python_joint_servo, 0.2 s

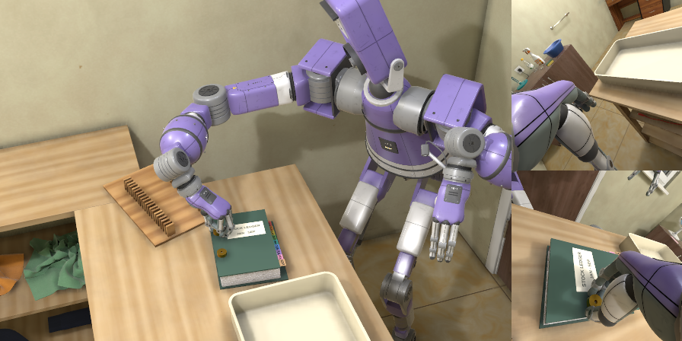R joints 113 52 -77 75 119 -85 -79, 540 -240 64, 0 0 -100, -18 98 0, 16, tips 15 30 124, 24 60 126, 6 62 126, -10 40 63. L joints 91 77 -25 137 74 -103 62, 421 299 205, 0 0 -100, -97 -25 0, 96, tips 15 12 123, 21 -106 124, 4 -106 125, -13 -107 122. Torso joints 317. Base. Camera 1642 659 1378, -64 -45 -62, -55 83 -4
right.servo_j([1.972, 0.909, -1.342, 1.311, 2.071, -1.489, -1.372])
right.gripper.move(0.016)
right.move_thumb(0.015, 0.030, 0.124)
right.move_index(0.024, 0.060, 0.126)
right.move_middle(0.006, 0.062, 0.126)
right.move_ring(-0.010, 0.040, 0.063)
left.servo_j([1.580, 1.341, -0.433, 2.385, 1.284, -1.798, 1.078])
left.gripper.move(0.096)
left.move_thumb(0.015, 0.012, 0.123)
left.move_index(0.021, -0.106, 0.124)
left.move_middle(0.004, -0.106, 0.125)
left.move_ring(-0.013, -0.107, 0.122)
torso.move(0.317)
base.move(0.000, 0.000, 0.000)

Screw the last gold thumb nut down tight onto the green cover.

right.servo_j([1.960, 1.055, -1.362, 1.533, 1.991, -1.204, -0.963])
right.gripper.move(0.001)
right.move_thumb(0.016, 0.047, 0.119)
right.move_index(0.022, 0.051, 0.123)
right.move_middle(0.006, 0.052, 0.122)
right.move_ring(-0.010, 0.041, 0.061)
left.servo_j([1.579, 1.340, -0.434, 2.386, 1.282, -1.799, 1.079])
